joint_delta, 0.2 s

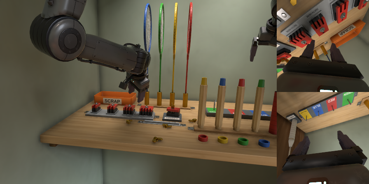R joints -2 17 1 123 -70 -79 88, 460 -256 268, 57 -8 -82, 16 99 2, 94. L joints -11 20 -25 101 26 -54 -31, 450 259 95, 58 18 -79, 46 73 50, 53. Torso joints 532. Base. Camera -450 80 318, 96 18 -22, 19 -98 1

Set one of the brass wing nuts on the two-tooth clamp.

R500506496500505502502500 L496467535506505436668500 B500500500
